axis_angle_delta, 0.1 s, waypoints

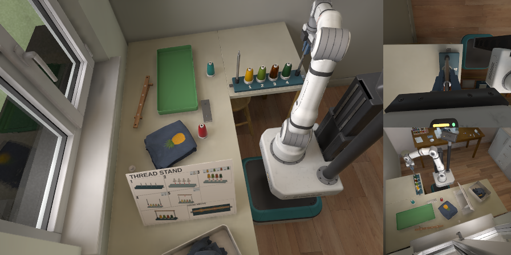R -98 -428 995, 0 0 -100, -8 100 0, 14. Base. Camera 439 497 1907, 6 -52 -85, -99 7 -11

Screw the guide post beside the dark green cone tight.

position: 0.0 -0.1 0.0; rotation: 0.00 0.00 -1.00 12.8; gripper: 0.8
base: 0.0 0.0 0.0
